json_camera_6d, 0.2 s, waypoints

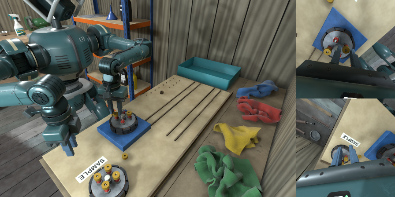R -237 154 499, 0 83 56, -8 -56 83, 22. L -141 57 703, 0 83 55, -97 -14 21, 28. Base. Camera 567, -1 -83 -56
{"right": {"position": [-0.237, 0.154, 0.499], "rotation": [-0.997, 0.046, -0.063, -0.078, -0.556, 0.827], "gripper": 0.022}, "left": {"position": [-0.141, 0.057, 0.703], "rotation": [-0.254, 0.533, -0.807, -0.967, -0.139, 0.213], "gripper": 0.028}, "base": [0.000, 0.000, 0.000]}

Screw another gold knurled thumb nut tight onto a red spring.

{"right": {"position": [-0.237, 0.154, 0.499], "rotation": [-0.997, 0.046, -0.063, -0.078, -0.556, 0.827], "gripper": 0.022}, "left": {"position": [-0.124, 0.023, 0.694], "rotation": [-0.220, 0.538, -0.814, -0.975, -0.120, 0.184], "gripper": 0.028}, "base": [0.000, 0.000, 0.000]}
